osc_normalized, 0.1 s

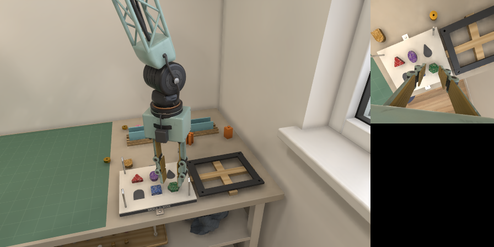R 695 -124 862, 0 0 -100, 42 -91 0, 46. Base. Camera 263 -578 1404, 65 58 -48, 66 -75 -3

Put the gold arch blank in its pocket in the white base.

[0.001, 0.140, 0.031, 0.001, -0.003, 0.106, 0.47, 0.000, 0.000, 0.000]
